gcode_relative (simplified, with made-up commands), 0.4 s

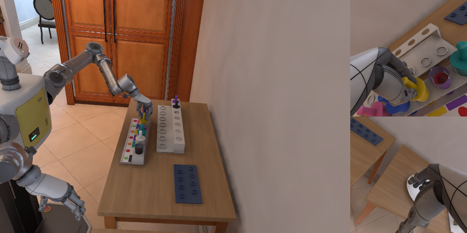R 406 -387 226, 0 0 -100, 100 0 0, 104, tips 9 -10 133, 25 112 135, 7 113 135, -11 113 131. L 543 373 121, 0 -3 -100, -100 -7 0, 7, tips 16 -36 134, 26 -60 136, 7 -58 135, -11 -47 60. Base. Camera 728 -884 908, 0 86 -52, 99 6 10

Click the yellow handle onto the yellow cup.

T2 G91 G1 X0.1 Y0.2 Z-1.3 A0.0 B0.0 C0.0 S0.0
T2 M100 (thumb) 0.4 1.7 0.0
T2 M100 (index) 0.2 -1.2 0.4
T2 M100 (middle) 0.3 -1.4 0.6
